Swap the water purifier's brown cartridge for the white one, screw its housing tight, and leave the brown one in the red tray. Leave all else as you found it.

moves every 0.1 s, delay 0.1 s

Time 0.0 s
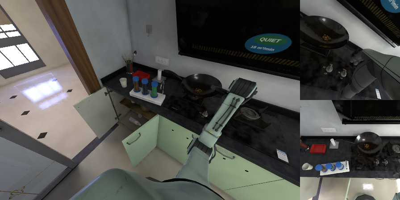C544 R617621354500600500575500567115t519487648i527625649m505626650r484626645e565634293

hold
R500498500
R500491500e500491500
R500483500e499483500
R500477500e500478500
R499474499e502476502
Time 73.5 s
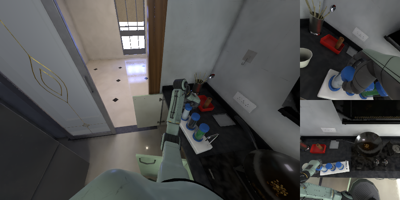C544 R579647380500600501600500508052t519520649i531591650m508591650r487552567e531640305

R500501500499495500500t500499500i500501500m500501500
R500500500500486500500i500501500m500501500
R500500500500477500500t500496500i500504500m500504500
R500500499500466500500t500496500i500505500m500505500r500498504
R500500499500457501500r500497507
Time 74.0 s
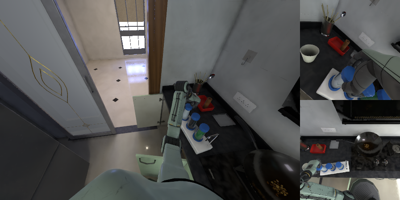C544 R579647380501600500594500534059t519517649i531594650m509595650r487552568e532642302

R501500499500454501500i499502500r500497508
R501500500501455501500r500499507
R500500500501456501500r500500505
R500500499501456501500r500500503
R501500500501455501500
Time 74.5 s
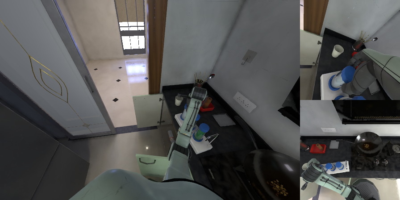C544 R578648380501600499536500593063t519515649i530597650m508598650r487549579e541647293

R501499500501454501500
R501499500500454501500
R501500500500455501500
R500499500500456502500
R500499500500465502500
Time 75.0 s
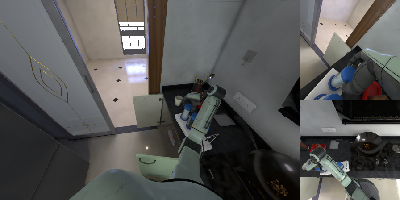C544 R579648380501600500452501588064t519514649i530597650m508598650r487549579e555638296

R501499500500475501500t500502500i500499500m500498500
R500499499500485501500t500505500i500495500m500495500
R500499499500493500500t500505500m500495500
R500500500500497500500t500505500i500495500m500495500
Rt500504500i500496500m500496500
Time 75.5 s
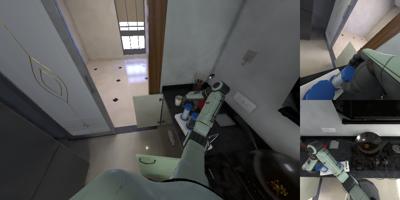C544 R579647380500600500425500566055t519519649i530593650m508593650r487549579e561629301

R500500500t500503500i500499500m500498500
Rt501514498i500494499m499494498r500500498
R500500500500501500500t502524495i499489498m499489497r500500496
R500500500500509500500t502524495
R500500500500520500500i499488498m500488497r500500497
R500500500500531500500t501520497i499489499m500489498r500500497
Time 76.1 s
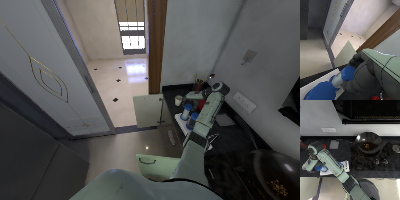C544 R579647380500600500431500573049t520522648i531590650m508590650r487549576e560630301

R499500500500540500500t501518497i499490499m500490498r500500497
R500500500500544500500t501516497i499492499m500492498r500501497
R500500500500544499500t501514498i499494499m500493498r500501497
R499501500500545499500t501510499i499495499m500495499r500501497
R500501500500545499500t501509499i499496499r500501497
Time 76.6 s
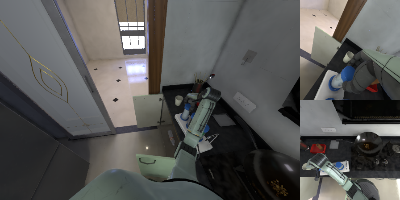C544 R579647380500600500502500600050t519521649i531590650m508590650r487550571e550643293

R501500500499545500500t501509499m500496499
R500500500499545500500m500495499r500501498
R500501500499544499500t500510499r500501499
R500500500499545499500t500511499i500495500
R500500500499546499500
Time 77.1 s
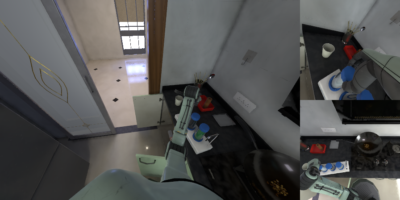C544 R579648380499600501578500563050t520520649i531590650m508590650r487551567e537647295

R499500500498540499500
R499500500498530499500i499495499
R500500500499519499500t501505499i499497499m500497499
R500500500499510500500t501500500i500499500m500499500
R500500500499504500500t500499500i500501500m500501500
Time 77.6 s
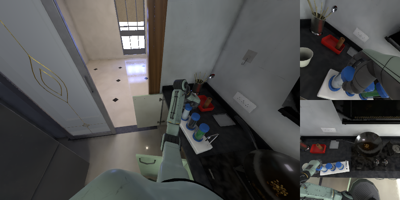C544 R579648380500600501600499509051t519520649i531590650m508590650r487551567e531640304

R499500500500500500500
R499500499500493500500t500499500i500501500m500501500
R500500499500484500500i500501500m500501500
R500500500500473500500t500495500i500505500m500505500r500500501
R500501500500462501500i500508500m500506500r500498506
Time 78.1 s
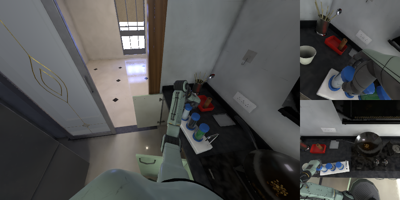C544 R579648380500600500597500525055t519518649i531592650m508593650r487551567e531642303

R500500500500456501500t500497500i500506500r500499506
R501499499501455500500i500502500r500499507
R501500499501455500500i500499500r500499506
R501500500500455501500r500499505
R500500500500456501500m500499500r500499503
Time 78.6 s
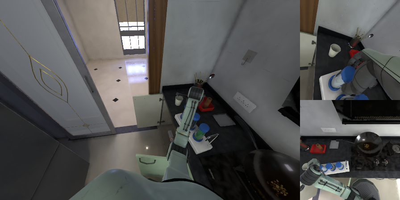C544 R578648380501600499547500588065t519514649i531598650m508598650r487549577e539647294

R501500499501455501500
R502500499501454502500
R502499500500454502500
R500499501500455501500
R500499500500459501500
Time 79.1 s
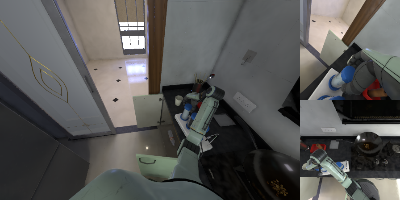C544 R579648380501600500462501593064t519514649i531598650m508597650r487548579e553640295

R500499500500468501500
R501499499500478501500t501502500i500498500m500497500
R500500499500488501500t501505500i500495500m500494500
R500500500500494501500t500505500i500495500
Rt500504500i500495500m500495500
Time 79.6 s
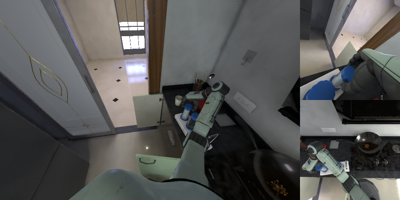C544 R578648380500600500425500566057t520517649i531594650m508593650r487548579e560630301

Rt500504500i500495500
Rt500501500i499499500
Rt501512498i499495499m500494498r500500499
R500500500500503500500t501522496i499490498m499489497r500500496
R500500500500512500500t501522496i499490498m499489497
R500500500500523500500i499489498m500488497r500500496
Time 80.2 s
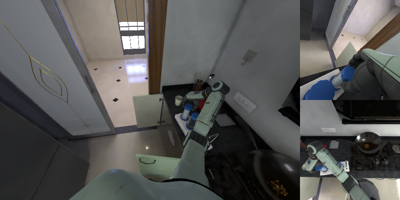C544 R579648380500600500426500567050t520521649i531590650m508590650r487548578e561629301

R500500500500534499500t501518497i499491498m500489497r500500497
R500500500500542499500t501516498i499492499m500491498r500500497
R500500500500544500500t501514498i499493499r500501497
R500500500500544500500t501513498i499494499m500492498r500501497
R500500499500545499500t501512498m500493498r500501497
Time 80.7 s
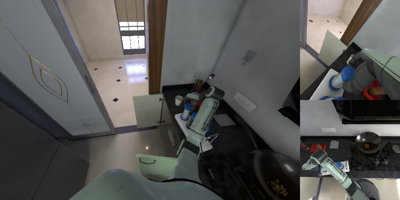C544 R579648380500600500482500598050t519521649i531590650m508590650r487549572e552642294

R500500499500545499500t501511499i499495500r500501497
R500500500500544499500t501510499
R500500500499544499500r500502498
R500500500499545500500
R500500500499546500500t501509499m499494499
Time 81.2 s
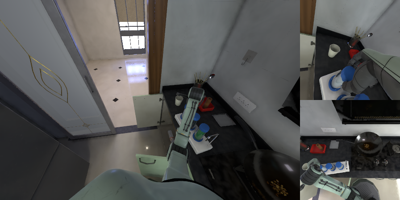C544 R579648380500600501563500578051t519520649i531590650m508590650r487551568e538647294

R499500500499545499500i500496499
R499500500499537499500m500495499
R499500500498527499500t500507499
R499500500498516500500t500503500i500498500m500498500
R499500500499508500500t500499500i499500500m499500500
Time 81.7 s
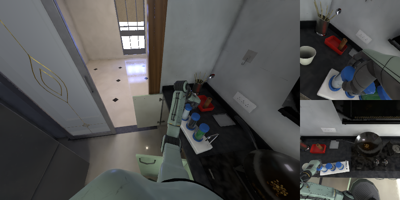C544 R579648380500600501598500519051t520520649i531590650m508590650r487552567e531641303

Ri499501500
R499500500500498500500m500501500
R500500500500490500500t501499500i500501500
R500500499500481500500t500497500i500502500m500502500
R500500499500469500500t500494500i500507500m500507499r500499502
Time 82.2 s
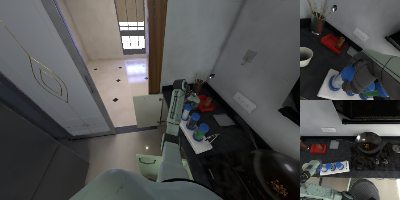C544 R579648380500600500599500514054t520518649i530592650m508592651r487552567e531641304

R500500500500459500500t500496500i500506500m500507499r500499506
R500500500500456501500t500499500i500503500m501504500r500499506
R501500499500455501500r500499507
R501500500501455501500m500499500r500499506
R501500500501456501500r500498505
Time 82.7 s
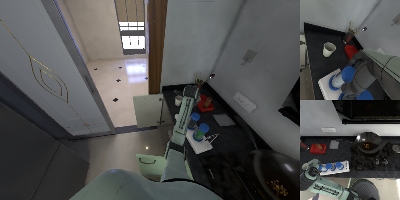C544 R578648380501600499564500577065t520514649i531598650m508599650r487550574e538647295

R501500499501456501500r500499503
R501499499501455501500
R501499500500454501500r500500501
R501500500500454501500
R500500500500455502500
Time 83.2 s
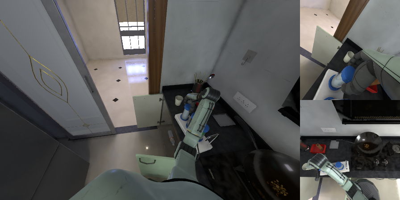C544 R579648380501600500483501599064t520515649i531598650m508598650r487549579e551642294

R500499500500461502500
R501499500500471501500
R501499500500481501500t500503500i500497500m500497500
R500499499500490501500t500505500i500495500m500495500
R500500499500496500500i500495500m500495500
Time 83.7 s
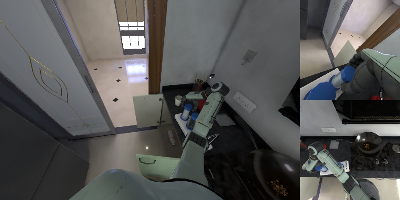C544 R579648380500600500429500570064t520515649i531597650m508598650r487549580e560630301

R500500500t500504500i500495500m500495500
Rt500504500i500496500m500496500
R500500500500500500500t499500500i500499500m501500500
Rt500511499i500495499m500496499r500500498
R500500500500505500500t501521496i499491498m500491497r500500496
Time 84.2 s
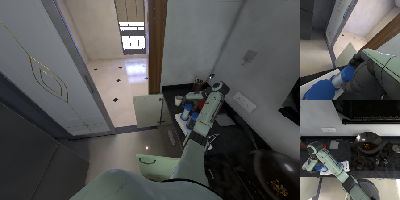C544 R579648380500600500424500566053t520519649i531591650m508592650r487549580e561629301

R500500500500515500500t502525495i499488498m499489497
R500500500500526500500t502521496i499490499m500490498r500500496
R499500500500537500500i499489498r500500497
R499500500500543500500t501517497i499490498m500491498r500500497
R500500500500544500500t501515498i499492499m500492499r500501497
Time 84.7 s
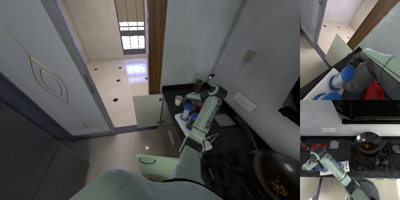C544 R579648380500600500462500593049t519521649i531590650m508590650r487549574e556637296

R500500500500545499500t502513498i499493499m500493499r500501497
R499500500500545499500t502512498i499494499r500501497
R500500500500545499500t501511498m499494498r500501497
R500500500499545499500t501510499m499495499
R500500500499545500500t501510499i499495500r500501498
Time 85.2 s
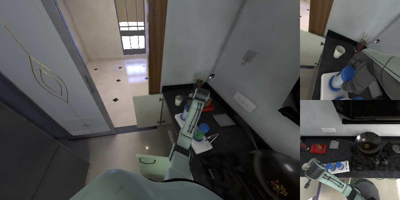C544 R579648380500600501546500589050t520520649i531590650m508590650r487550569e543647292

R500500500499545499500t501512499i499494500m500495499r500501499
R500500500499546499500i499494499
R499500500499544499500t501511499
R499500500499535499500t501510499i499495499
R499500500499523500500t501507499i500497499m500497499
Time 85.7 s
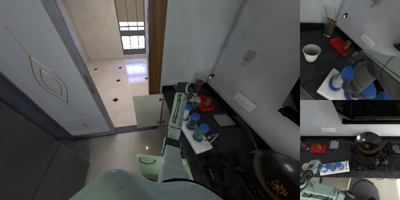C544 R579648380500600501597500525050t520520649i531590650m508590650r487551568e532644300

R499500500499513500500t500502500i500499500m500499500
R500500500499506500500t500499500i500500501m500501500
Ri500501500
R500500500499496500500t500499500m500501500
R500500500499487500500i500501500m500501500
